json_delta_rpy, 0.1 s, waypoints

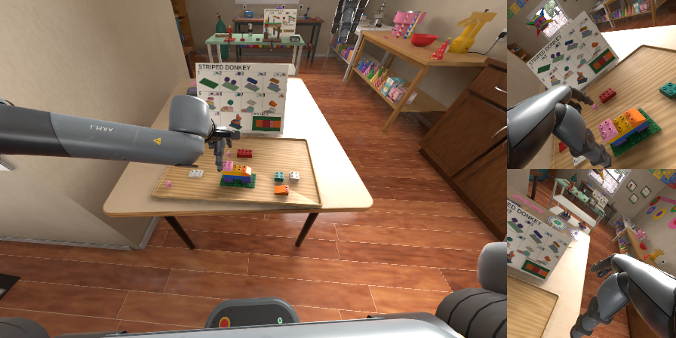R 644 -242 1152, 0 0 -100, 95 -30 0, 96, tips 17 -13 122, 29 106 123, 6 107 125, -18 107 121. L 541 74 858, 1 -1 -100, -99 13 -2, 63, tips 17 8 123, 28 -100 125, 6 -43 75, -13 -40 66. Base. Camera 130 -4 1224, 68 -3 -73, -5 -100 0

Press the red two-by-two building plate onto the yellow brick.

{"right": {"position": {"x": 0.0, "y": 0.2, "z": 0.1}, "thumb": {"thumb_x": 0.0, "thumb_y": 0.1, "thumb_z": 0.0}}, "left": {"position": {"x": 8.2, "y": 16.0, "z": -5.5}, "rotation": {"roll": -0.1, "pitch": 0.0, "yaw": 0.0}, "grip": 0.56, "thumb": {"thumb_x": -0.2, "thumb_y": -6.1, "thumb_z": 0.8}, "index": {"index_x": -0.6, "index_y": 7.8, "index_z": 0.1}, "middle": {"middle_x": 0.0, "middle_y": 0.0, "middle_z": -0.2}, "ring": {"ring_x": -0.2, "ring_y": 0.1, "ring_z": -0.5}}, "base": {"forward": 0.2, "left": 0.0, "turn_left": 0.0}}
